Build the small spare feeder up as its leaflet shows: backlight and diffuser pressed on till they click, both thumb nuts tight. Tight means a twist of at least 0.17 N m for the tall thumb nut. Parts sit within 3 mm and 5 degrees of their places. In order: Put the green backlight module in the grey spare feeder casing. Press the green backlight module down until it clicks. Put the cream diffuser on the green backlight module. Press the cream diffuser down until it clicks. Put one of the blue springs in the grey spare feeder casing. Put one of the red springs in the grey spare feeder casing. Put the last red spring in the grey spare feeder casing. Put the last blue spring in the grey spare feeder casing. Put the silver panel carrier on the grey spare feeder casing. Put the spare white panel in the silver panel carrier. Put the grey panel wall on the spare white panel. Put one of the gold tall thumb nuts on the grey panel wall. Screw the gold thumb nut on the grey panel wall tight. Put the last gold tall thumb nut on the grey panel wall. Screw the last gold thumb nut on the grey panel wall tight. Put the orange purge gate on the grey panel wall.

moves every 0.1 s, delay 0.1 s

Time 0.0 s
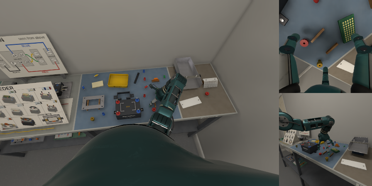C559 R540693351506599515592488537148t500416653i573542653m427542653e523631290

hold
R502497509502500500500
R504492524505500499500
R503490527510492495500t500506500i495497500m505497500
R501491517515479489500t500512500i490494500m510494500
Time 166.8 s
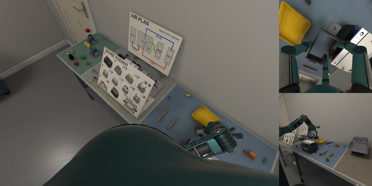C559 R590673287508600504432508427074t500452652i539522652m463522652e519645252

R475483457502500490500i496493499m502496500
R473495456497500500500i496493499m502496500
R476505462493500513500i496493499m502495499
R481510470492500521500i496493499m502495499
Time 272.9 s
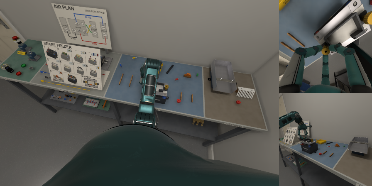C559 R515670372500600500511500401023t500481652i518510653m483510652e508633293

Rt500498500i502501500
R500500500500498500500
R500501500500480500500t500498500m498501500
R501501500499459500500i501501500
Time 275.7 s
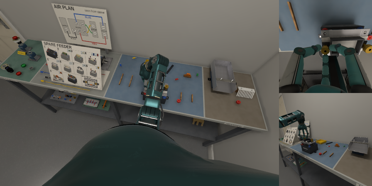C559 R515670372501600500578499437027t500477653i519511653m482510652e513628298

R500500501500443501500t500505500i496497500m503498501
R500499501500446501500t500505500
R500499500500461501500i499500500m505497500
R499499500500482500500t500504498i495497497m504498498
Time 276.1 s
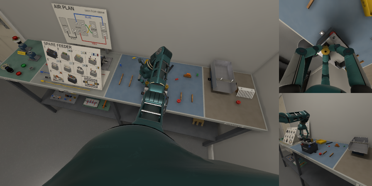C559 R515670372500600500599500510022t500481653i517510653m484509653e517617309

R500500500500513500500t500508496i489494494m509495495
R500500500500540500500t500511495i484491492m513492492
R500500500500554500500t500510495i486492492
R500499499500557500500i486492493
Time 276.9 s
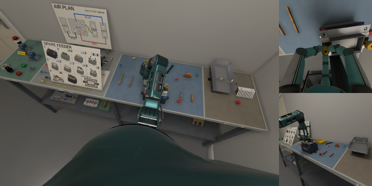C559 R515670372500600499555499417019t500482652i516509652m485509652e512629297

R499499499501539499500t500503499i496498498m504498498
R499499500500520500500t500499500i501500500m499500500
R500500500500507500500t500499500
Rt500499500i501501500m498501500
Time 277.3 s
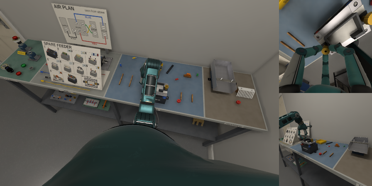C559 R515670373499600500511500401022t500481652i517510653m484509652e508633293

Rt500498500i501501500m498501500
Rt500497500i503502500m497501500
hold
R500500500500486500500t500498500m498501500
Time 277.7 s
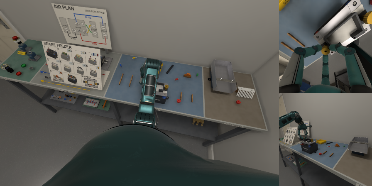C559 R515670373500600500511500401027t500478652i519511653m481511652e508633293

R500500499499465500500
R501500500500449500500
R501500500500444500500
R501500501500443500500
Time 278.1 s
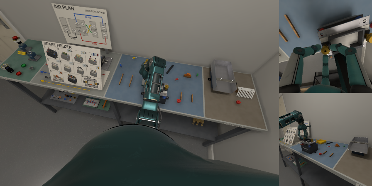C559 R515670372500600500559500419030t500477653i521512653m480512652e511631295

R500500501500443501500t500501500m501500500
R498500501500443501500t500505500m504497500
R497499502500443501500t500501500i496498498
R493499505501454501500m504497500
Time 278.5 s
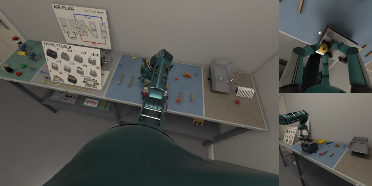C559 R516670372501600499599499485035t500473654i527515654m482510653e515622305

R488500508501472502500t500506498m501500500
R484500509501500501500t500510496i490494496m504498497
R482500509502528501500t500514495i486492494m508495495
R483500508502547501500t500518493i482489492m512493493
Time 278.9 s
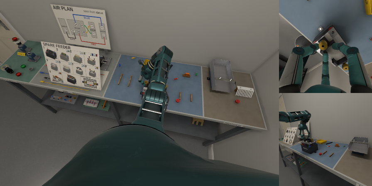C559 R516670371501600498600499505032t500473654i526515654m486508651e515615311

R487500508502554501500
R492500506501555501500m505497498
R497499504502556501500t500511495m507496496
R499499503502557501500t500509496m509495495
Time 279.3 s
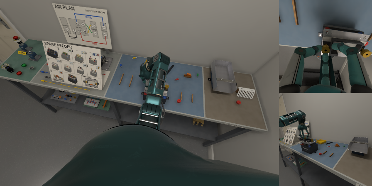C559 R516670372501600498576498435024t500480652i524514653m489507649e514627300

R501499502502558500500i487493494
R501499503502546500500t500504498i498499499m504498498
R501499503502526500500t500501500i505503502m500500501
R502499502501497500500t500499500i506503502m499501500
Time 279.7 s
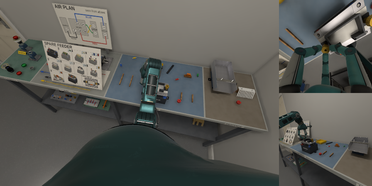C559 R516670372499600499516500401020t500480652i519511651m488507649e509632293

R503500501500468499500t500498500
R502501500500449499500
R501501500500443500500i499500500
R499500501500442501500
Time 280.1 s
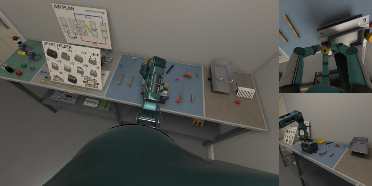C559 R515670372501600499558499419027t500478652i523513653m486508650e511631295

R499499502500442501500m496502502
R499499502501442501500
R498499502501442501500t500504499i490494496m501499500
R493499504501453502500t500512496i485491494m508495496
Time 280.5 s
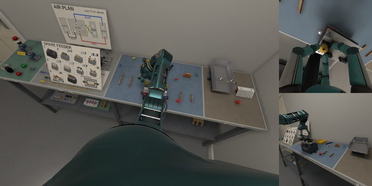C559 R517670372501600499599499485035t500473654i526515654m483510651e515622306

R488499507501471502500t500517494i481489492m512493494
R484500509501499502500
R483500509502528501500m504498498
R484500508503547501500
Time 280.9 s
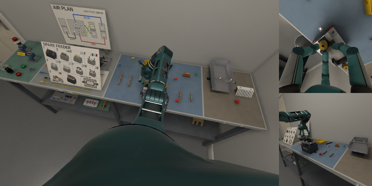C559 R517670371502600498600499505026t500473654i526515654m494503646e515615311

R487500508502554501500i481489491
R492500506502555502500
R497500504502555502500t500509496m505497498
R500501502502556501500t500505498i488493494m508496497
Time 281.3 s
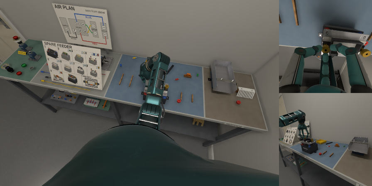C559 R515670372501600499575499434019t500481651i518510651m488507649e514626300

R500501502501557500500i491496496m508496496
R501501502501545500500t500503498i496498498m504498498
R501501502501526500500t500501499i501500500m499500500
R502501501501511499500t500500499i501501500m499501500
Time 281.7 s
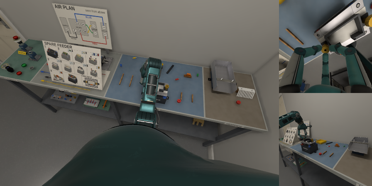C559 R516670372499600499515499401020t500479652i518510651m488507649e509632294

hold
hold
R500501500
R499501500500499500500t500501500i499499500
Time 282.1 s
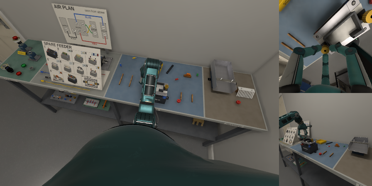C559 R515670373500600500510500400023t500479651i518511651m485508649e508633293

R500502500500485500500
R501502500499464500500m502499500
R501501500500449500500
R501500500500443500500t500501500
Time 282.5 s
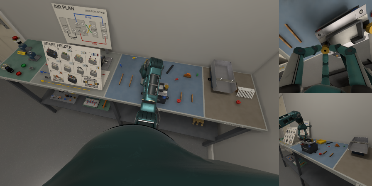C559 R515670372500600499541499409022t500479652i518510651m486508649e510632294

R501500501500442500500
R500499501500442501500t500499501i503502501m497502502
R500499501500442501500t500503499i498499499m500500501
R500499501500443501500t500507497i492495497m506497498
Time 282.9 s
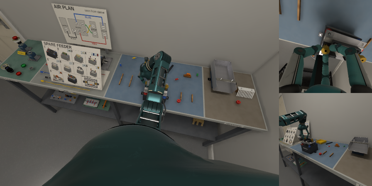C559 R516670372501600500594499467024t500478652i519511651m485509651e515624302

R499499501500455501500t500510496i487493495m511494495
R499499500500475501500
R499499500500503500500m510494495
R499499500500533500500
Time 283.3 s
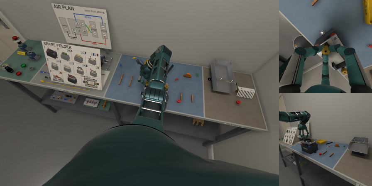C559 R515670372500600500598500518019t500481651i516509651m486508651e517614311

R499500499500551500500
R499501499500557500500
R499501500500557500500
R500501500500557500500
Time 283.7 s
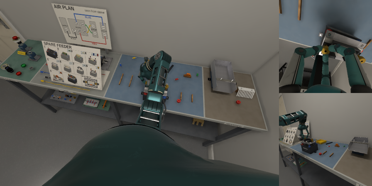C559 R515670372500600500587499450019t500481651i516509651m486508651e515624302

R500501499500556500500
R500501499501556500500
R499500500501544500500t500504499i495497498m505497498
R499499500501525500500t500499500i500500501m500500501
